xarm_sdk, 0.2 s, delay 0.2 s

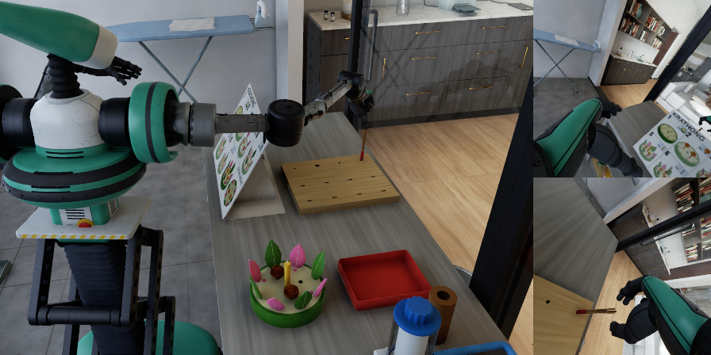R 467 -766 172, -1 -40 -92, 100 -2 -1, 38, tips 15 20 124, 24 73 126, 6 73 125, -10 41 66, -22 39 60. L 502 8 325, -12 -85 -51, -99 13 2, 96, tips 15 12 123, 21 -106 124, 4 -106 125, -13 -107 122, -28 -104 102. Base. Camera -961 -524 867, 84 5 -54, 5 -100 -3
right.set_servo_cartesian([466.5, -765.9, 172.4, -179.7, 23.5, 88.9])
right.set_gripper_position(337)
right.move_thumb(15.2, 19.9, 124.5)
right.move_index(23.9, 72.9, 125.5)
right.move_middle(6.1, 73.0, 125.5)
right.move_ring(-9.6, 40.5, 65.9)
right.move_little(-21.5, 38.7, 59.9)
left.set_servo_cartesian([502.1, 8.4, 325.0, 177.9, -59.1, -95.4])
left.set_gripper_position(850)
left.move_thumb(15.0, 12.0, 123.1)
left.move_index(21.1, -105.6, 124.2)
left.move_middle(4.0, -106.2, 125.3)
left.move_ring(-12.6, -106.9, 121.5)
left.move_little(-28.1, -104.4, 102.2)
base.move(0.0, 0.0, 0.0)

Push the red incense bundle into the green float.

right.set_servo_cartesian([466.1, -766.1, 163.7, -179.7, 23.5, 88.9])
right.set_gripper_position(283)
right.move_thumb(15.2, 25.9, 124.5)
right.move_index(23.9, 66.9, 125.5)
right.move_middle(6.1, 68.0, 125.5)
right.move_ring(-9.6, 40.4, 65.5)
right.move_little(-21.4, 38.7, 60.0)
base.move(0.2, 0.0, 0.0)
